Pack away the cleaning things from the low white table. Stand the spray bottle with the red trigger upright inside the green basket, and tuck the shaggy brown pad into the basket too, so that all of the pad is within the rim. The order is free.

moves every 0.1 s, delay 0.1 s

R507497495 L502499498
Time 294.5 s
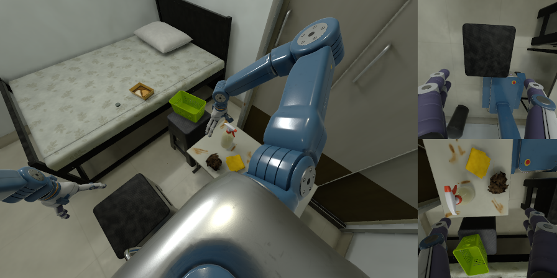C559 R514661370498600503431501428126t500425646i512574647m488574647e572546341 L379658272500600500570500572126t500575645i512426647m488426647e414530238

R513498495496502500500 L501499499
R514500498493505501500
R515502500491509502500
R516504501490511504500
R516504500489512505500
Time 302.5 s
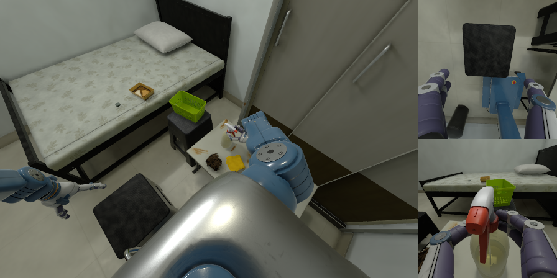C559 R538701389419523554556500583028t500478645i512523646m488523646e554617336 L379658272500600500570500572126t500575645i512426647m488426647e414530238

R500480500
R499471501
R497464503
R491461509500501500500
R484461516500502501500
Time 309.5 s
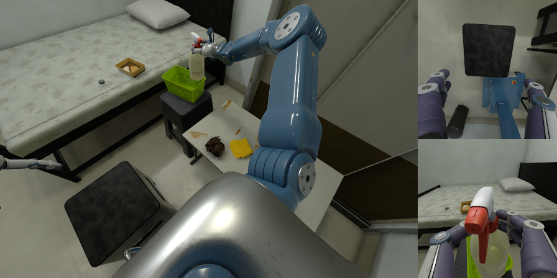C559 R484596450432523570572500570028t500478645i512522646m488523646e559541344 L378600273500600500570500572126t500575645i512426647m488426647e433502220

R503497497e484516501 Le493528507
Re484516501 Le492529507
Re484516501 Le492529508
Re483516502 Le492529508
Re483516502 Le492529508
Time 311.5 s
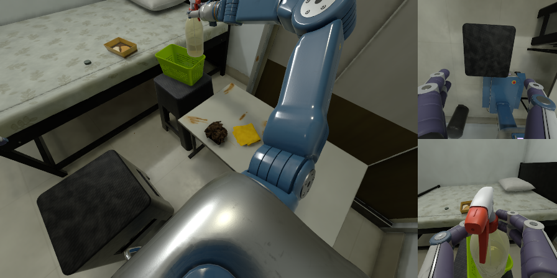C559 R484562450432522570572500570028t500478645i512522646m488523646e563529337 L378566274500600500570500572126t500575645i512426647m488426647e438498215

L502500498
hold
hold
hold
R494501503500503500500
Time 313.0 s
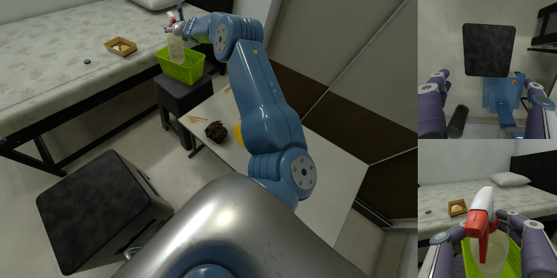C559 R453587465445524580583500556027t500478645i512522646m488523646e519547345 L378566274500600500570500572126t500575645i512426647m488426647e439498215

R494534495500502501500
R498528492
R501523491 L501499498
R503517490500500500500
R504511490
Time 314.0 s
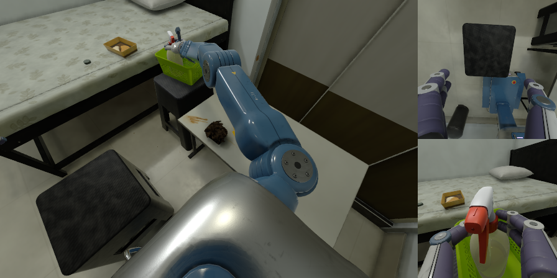C559 R450604467446524581583501555027t500478645i512522646m488523646e513563347 L378566274500600500570500572126t500575645i512426647m488426647e438498215

Rt500505499i500496499m500496499
Rt500499500i500501500m500501500
Rt500497500i500503500m500503500
Rt500496500i500505500m500505500
Rt500483500i500516500m500516500
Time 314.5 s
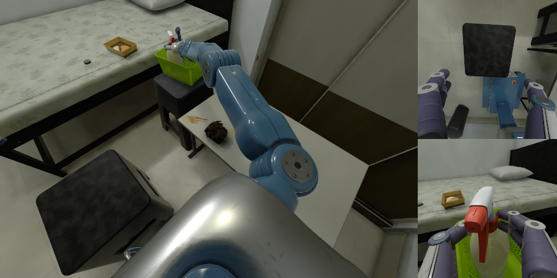C559 R450604467446524581583501555034t500474645i512525646m488526646e513563347 L378566274500600500570500572126t500575645i512426647m488426647e438498215

Rt500485500i500515500m500516500
Rt500489500i500510500m500510500
Rm500503500
hold
hold
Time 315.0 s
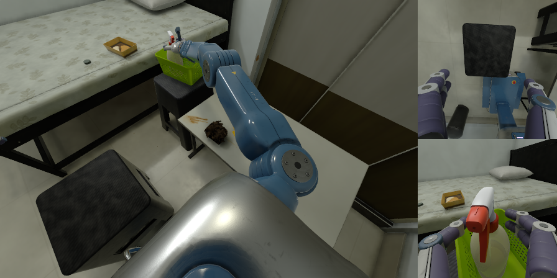C559 R450603467446524581583501555062t500460645i512539646m488539646e513563347 L378566274500600500570500572126t500575645i512426647m488426647e438498215

hold
hold
R508495483t500494500i500506500m500506500
R513492477500499499500t500482500i500518500m500517500
R518487471499498498500t500472500i500529500m500529500
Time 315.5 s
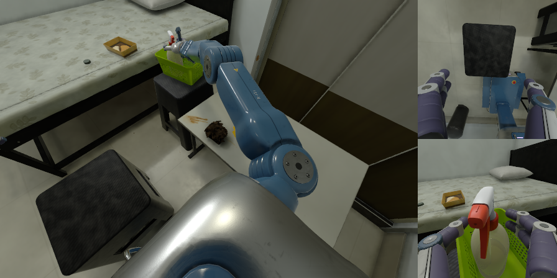C559 R452602464446524581583500556074t500454646i512545647m488545647e516555347 L378566274500600500570500572126t500575645i512426647m488426647e438498215

R522485466497496497500t500474500i500524500m500524500
R527484462495493495500t500486500m500515500
R531484459494489494500t500493500i500508500m500508500
R533488461496485494500t500495500i500505500m500504500
R532496467499483496500t500497500
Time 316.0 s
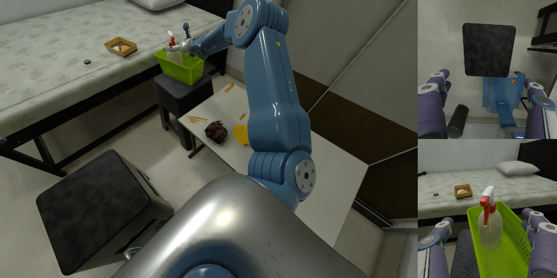C559 R464595447437534570574498567126t500427646i512571647m488572647e539534344 L378566274500600500570500572126t500575645i512426647m488426647e438498215

R529504472502482497500
R524507474503481499500t500501500
R522507475502481499500
R522507476502481499500
R523507477502481498500
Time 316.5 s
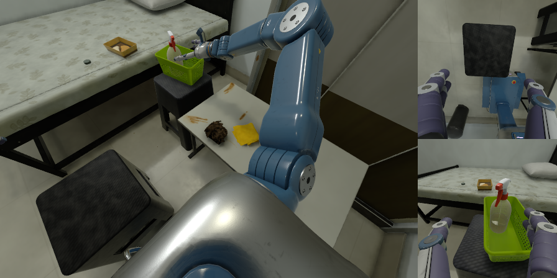C559 R475598434418532547548493588126t500427646i512572647m488572647e561539343 L378566274500600500570500572126t500575645i512426647m488426647e438498215

R525507477502481497500
R526507476501481497500
R528509475501480497500
R529510473500480496500
R530512471499481495500
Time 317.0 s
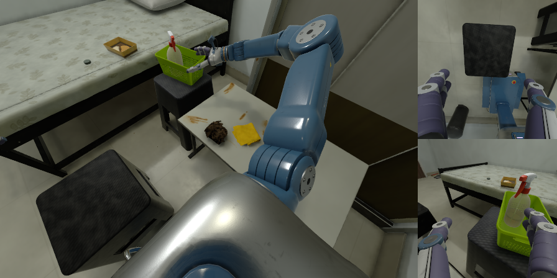C559 R485603421408535518515489598126t500427646i512572647m488572647e572547343 L378566274500600500570500572126t500575645i512426647m488426647e438498215

R530512468499481495500
R530512466499481496500
R529513465499481496500
R529514465499481495500
R529515464499481495500
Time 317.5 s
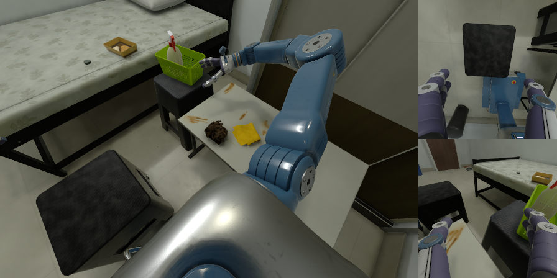C559 R498611405410541486480490598126t500427646i512572647m488572647e578552342 L378566274500600500570500572126t500575645i512426647m488426647e438498215

R528516465499481495500
R527517466499481495500
R526518466500481494500
R525517468500482495500
R525517468500482495500
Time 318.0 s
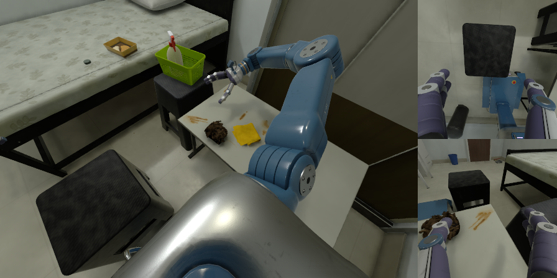C559 R510621389422547458449493586126t500427646i512572647m488572647e578555342 L378566274500600500570500572126t500575645i512426647m488426647e438498215

R525517469499481496500
R523516471499481496500
R522514473499482497500
R519511476499485498500
R517509480498488499500
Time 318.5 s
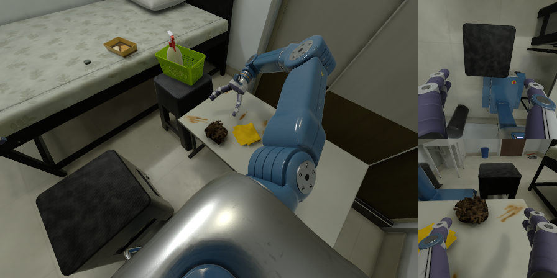C559 R522630376442550436425497566126t500427646i512572647m488572647e573556345 L378566274500600500570500572126t500575645i512426647m488426647e438498215

R515506482498489499500
R511503487499493499500
R505499493500497499500
R503497496
R502497497
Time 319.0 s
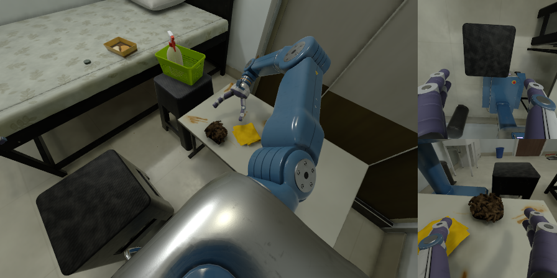C559 R525633371450549429418499557126t500427646i512572647m488572647e570557346 L378566274500600500570500572126t500575645i512426647m488426647e438498215

hold
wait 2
R502497498
hold
hold
R501499495
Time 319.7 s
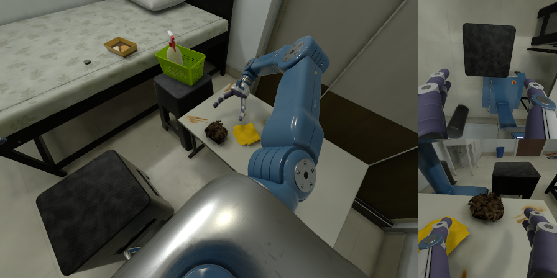C559 R525633372450549429418499557126t500427646i512572647m488572647e570557346 L378566274500600500570500572126t500575645i512426647m488426647e438498215

R495505487501500499500
R489511478501499498500
R485515471
R483518468501499499500
R483518469
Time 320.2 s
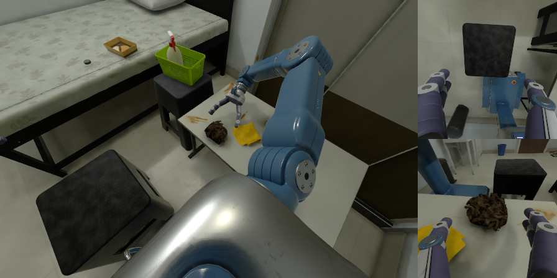C559 R519640362452551429417500556126t500427646i512572647m488572647e572557345 L378566274500600500570500572126t500575645i512426647m488426647e438498215

R485517471t500505500i500495500m500495500
R488513476t500511500i500489500m500489500
R492508482t500511499i500489499m500489499
R497503489t500509499i500490499m500490499
Rt500506499i500489499m500490499
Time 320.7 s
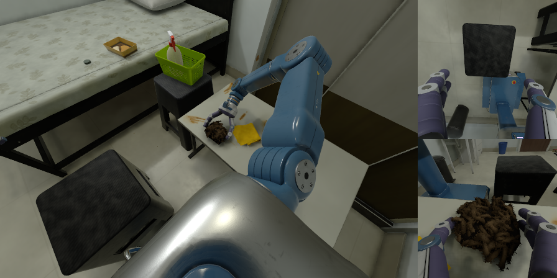C559 R512647352452551429417500556104t500439646i512560647m488559647e571557346 L378566274500600500570500572126t500575645i512426647m488426647e438498215

Rt500505500i500488500m500488500
R503496498t500506500i500487500m500487500
Rt500507500i500494500m500489500
Rt500509500i500494500m500494500
Rt500505500m500494500
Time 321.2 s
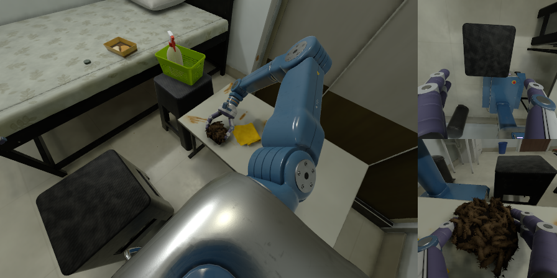C559 R512647352452551429417500556086t500445645i512547646m488549646e571557346 L378566274500600500570500572126t500575645i512426647m488426647e438498215

Rt500497500
hold
Rt500506500i500497500m500497500
Rt500514501i500494500m500493500
Rt500519500i500491499m500490500
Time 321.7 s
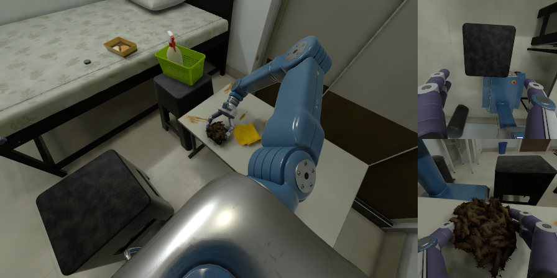C559 R512647352452551429417500556084t500445645i512544646m488548646e571557346 L378566274500600500570500572126t500575645i512426647m488426647e438498215

Rt500516500i500490499m500489500
Rt500514500i500491500
Rt500512500i500491500m500490500
Rt500511500m500490500
Rt500511499i500491499m500489499
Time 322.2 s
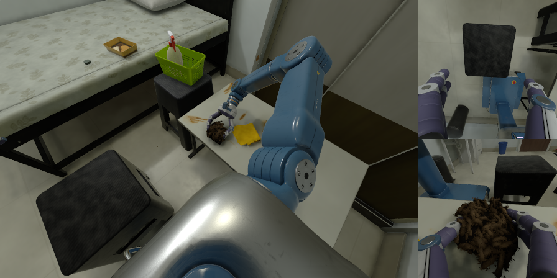C559 R512647352452551429417500556069t500454646i512538646m488543647e571557346 L378566274500600500570500572126t500575645i512426647m488426647e438498215

R503496498t500508500i500494500m500492500
R501487500500501500500t500506500i500495500m500494500
R499478503500502499500t500504500i500497500
R496473510500505498500t500504500m500495500
R492472518500509497500t500503500i500498500
R488473527501514497500m500496500
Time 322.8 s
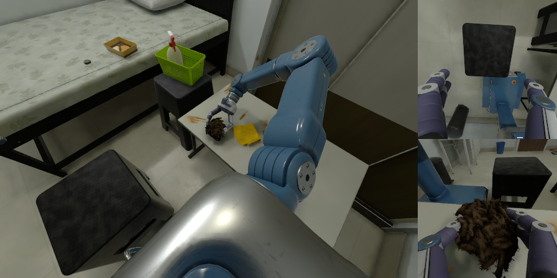C559 R509640356450553431420501560070t500453645i512538647m488543647e575555343 L378566274500600500570500572126t500575645i512426647m488426647e438498215

R487475532501517496500t500504500i500498500
R487476534501519497500t500506500i500497500m500494500
R487475536500519497500t500508500i500495499m500492499
R488474536500519497500t500510500i500493499m500491499
R489474537501519497500
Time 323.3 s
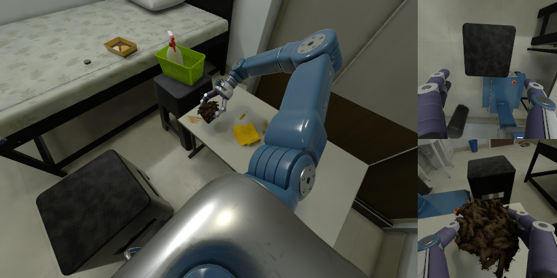C559 R500628375435557450442505581071t500452645i512538647m488543647e574550343 L378566274500600500570500572126t500575645i512426647m488426647e438498215

R491474537501519498500
R492473538501520498500t500506500i500496500m500494500
R493472539502520498500t500505500i500497500m500495500
R494473537502519498500t500504500i500498500
R494472537502519498500t500503500m500495500
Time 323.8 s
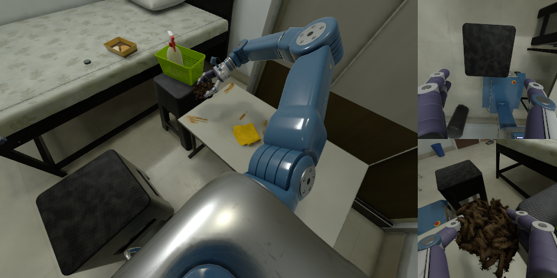C559 R494616397425561475472505596070t500454646i512538647m488543647e570545343 L378566274500600500570500572126t500575645i512426647m488426647e438498215

R495473537502520497500i500498500
R495473536503520497500t500505500i500497500
R495473535502520497500t500507500i500495500m500493500
R494475532502519497500t500509500i500494499m500492499
R493477530501519497500t500510500i500493499m500491499
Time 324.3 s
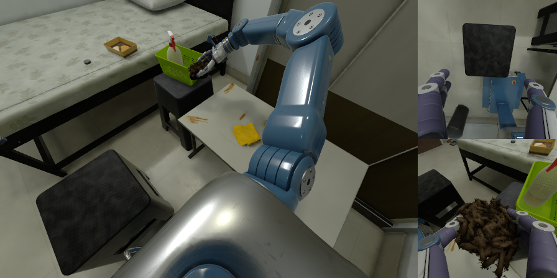C559 R490603418424565504507503600072t500452646i512539647m488544647e563538342 L378566274500600500570500572126t500575645i512426647m488426647e438498215

R493479527501519497500
R493481525501519496500t500508500i500495500m500493500
R493484524501519496500t500505500i500497500m500494500
R492487523501520496500t500504500i500498500m500495500
R493492523501520496500m500495500
